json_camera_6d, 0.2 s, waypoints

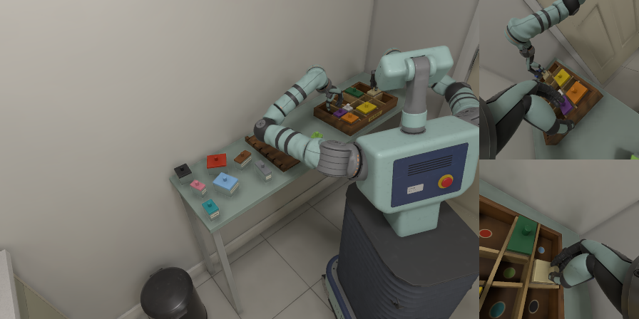R 650 -345 1566, 12 79 61, -7 -60 80, 6, tips 12 30 104, 20 49 105, 5 48 105. L 402 -228 1397, 12 72 68, -83 44 -32, 35, tips 13 -15 104, 20 -63 105, 6 -63 105. Base. Camera 978, -13 -72 -68
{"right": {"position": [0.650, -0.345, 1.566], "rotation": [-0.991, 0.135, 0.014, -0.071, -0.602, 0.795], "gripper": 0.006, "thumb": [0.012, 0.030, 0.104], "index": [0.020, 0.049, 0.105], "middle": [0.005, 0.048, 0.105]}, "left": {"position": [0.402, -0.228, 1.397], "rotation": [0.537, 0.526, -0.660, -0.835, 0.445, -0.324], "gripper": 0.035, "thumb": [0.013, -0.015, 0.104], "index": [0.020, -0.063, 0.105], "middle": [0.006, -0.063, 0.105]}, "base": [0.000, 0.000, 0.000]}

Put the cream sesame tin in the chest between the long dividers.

{"right": {"position": [0.650, -0.340, 1.569], "rotation": [-0.991, 0.136, 0.014, -0.071, -0.602, 0.795], "gripper": 0.000, "thumb": [0.014, 0.040, 0.101], "index": [0.019, 0.043, 0.103], "middle": [0.005, 0.043, 0.103]}, "left": {"position": [0.403, -0.228, 1.397], "rotation": [0.531, 0.534, -0.658, -0.839, 0.440, -0.320], "gripper": 0.036, "thumb": [0.013, -0.015, 0.105], "index": [0.020, -0.062, 0.105], "middle": [0.006, -0.063, 0.105]}, "base": [0.000, 0.000, -0.001]}
